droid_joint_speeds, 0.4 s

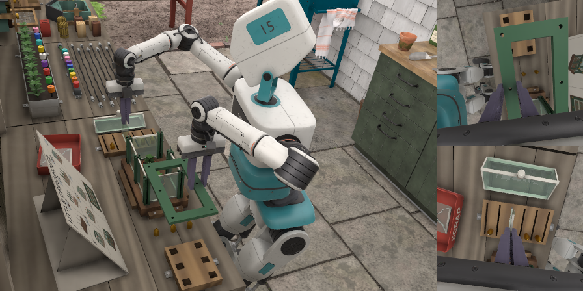R joints 121 43 -117 86 -67 87 -62, 509 -272 119, 0 1 -100, -99 -16 0, 3. L joints 149 50 -119 119 -51 91 -21, 334 218 205, 0 0 -100, 99 17 0, 30. Torso joints 298. Base. Camera 614 1207 1079, -26 -77 -58, -96 24 11

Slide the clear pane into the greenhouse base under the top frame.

[0.26, -0.14, 0.11, -0.33, 0.20, 0.40, -0.12, 1.00, 0.00, 0.00, 0.00, -0.01, 0.00, 0.00, 0.00, 1.00, -0.001, 0.000, 0.000, 0.000]
